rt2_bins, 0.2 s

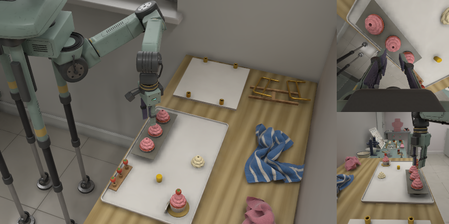R 570 -175 936, 0 1 -100, 55 -83 0, 32. Camera 784 -1217 1940, -10 73 -68, 99 14 0

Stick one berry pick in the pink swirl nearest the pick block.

0 115 93 127 128 128 139 187
